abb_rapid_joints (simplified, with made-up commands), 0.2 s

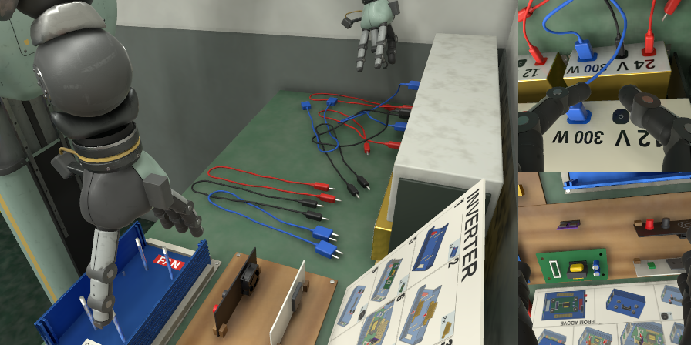R joints 123 50 -124 116 -74 15 62, 474 -280 215, 0 0 -100, 0 100 0, 126, tips 0 -75 145, 23 74 147, 0 74 147, -23 74 147. L joints 92 71 -94 74 -69 8 -9, 603 538 181, 33 -14 -93, 25 97 -6, 23, tips 0 21 145, 23 -102 130, 0 -20 146, -23 -99 132. Torso joints 780. Base. Camera 759 -522 567, -38 73 -57, 91 42 -7
T_ROB_R: MoveAbsJ [123.1,50.2,-124.3,116.4,-73.9,14.8,62.1], v10, fine, tool0;
T_ROB_R: g_MoveTo 126.1;
T_ROB_R: Set_thumb [0.0,-75.3,145.1];
T_ROB_R: Set_index [23.0,73.7,146.7];
T_ROB_R: Set_middle [0.0,73.7,146.7];
T_ROB_R: Set_ring [-23.0,73.7,146.7];
T_ROB_L: MoveAbsJ [92.4,70.8,-93.7,73.7,-68.7,8.4,-9.3], v10, fine, tool0;
T_ROB_L: g_MoveTo 23.3;
T_ROB_L: Set_thumb [0.0,21.3,144.6];
T_ROB_L: Set_index [23.0,-101.5,129.9];
T_ROB_L: Set_middle [0.0,-19.6,146.3];
T_ROB_L: Set_ring [-23.0,-99.3,132.2];
Set_torso [779.8];
Set_base [0.0,0.0,0.0];

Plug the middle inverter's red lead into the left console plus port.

T_ROB_R: MoveAbsJ [123.1,50.3,-124.3,116.5,-73.9,14.8,62.1], v10, fine, tool0;
T_ROB_L: MoveAbsJ [92.6,69.6,-94.0,73.5,-69.9,11.4,-17.3], v150, fine, tool0;
T_ROB_L: g_MoveTo 23.5;
T_ROB_L: Set_thumb [0.0,21.5,144.6];
T_ROB_L: Set_index [23.0,-102.6,128.8];
T_ROB_L: Set_middle [0.0,-20.5,146.8];
T_ROB_L: Set_ring [-23.0,-103.3,128.2];
Set_base [0.1,0.0,0.0];
